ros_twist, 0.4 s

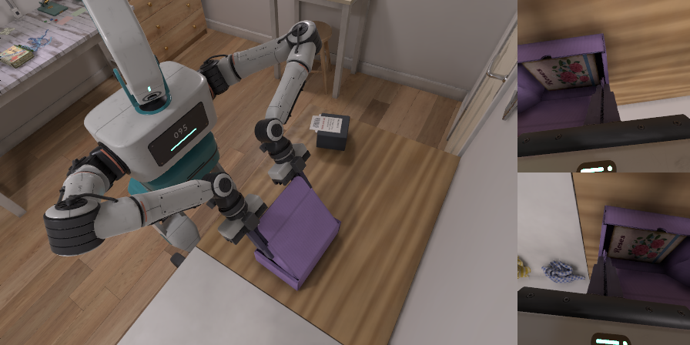R 501 -74 908, 55 1 -84, 1 100 1, 2. L 499 133 908, 55 0 -84, -2 100 -1, 2. Base. Camera 739 -297 1728, -43 41 -81, 78 62 -10

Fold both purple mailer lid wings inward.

right_twist: {linear: {x: 0.000, y: 0.000, z: 0.000}, angular: {x: 0.00, y: 0.00, z: 0.00}}
right_gripper: {position: 0.015}
left_twist: {linear: {x: 0.000, y: 0.000, z: 0.000}, angular: {x: 0.00, y: 0.00, z: 0.00}}
left_gripper: {position: 0.003}
cmd_vel: {linear: {x: 0.000, y: 0.000}, angular: {z: 0.000}}
